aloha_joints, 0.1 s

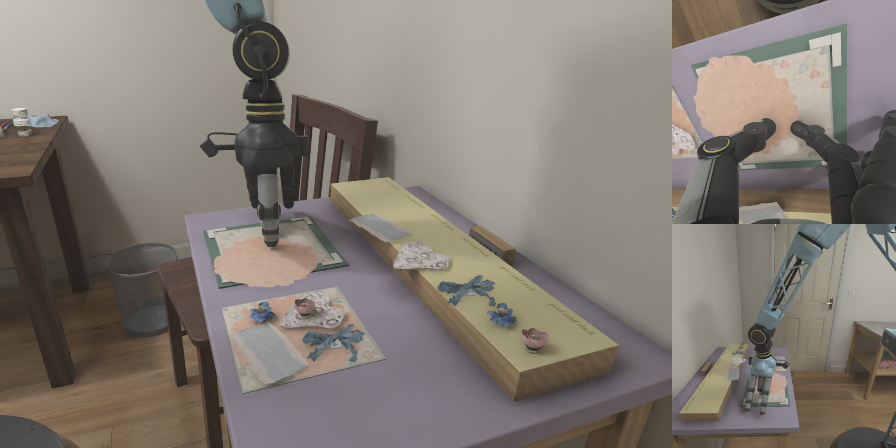R joints -28 49 -20 108 18 27 -92, 678 99 29, 1 -13 -99, 0 99 -13, 19, tips 0 -23 176, 30 125 157, 0 19 178, -30 123 158. Torso joints 558. Base. Camera 708 -638 373, 10 90 -42, 99 -10 1
[-0.486, 0.863, -0.350, 1.878, 0.311, 0.477, -1.604, 0.12, 0.000, -0.023, 0.176, 0.030, 0.125, 0.157, 0.000, 0.019, 0.178, -0.030, 0.123, 0.158, 0.558, 0.000, 0.000, 0.000]

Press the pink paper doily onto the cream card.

[-0.489, 0.867, -0.359, 1.885, 0.304, 0.479, -1.603, 0.03, 0.000, -0.023, 0.176, 0.030, 0.125, 0.156, 0.000, 0.003, 0.172, -0.030, 0.125, 0.157, 0.557, 0.000, 0.000, 0.001]
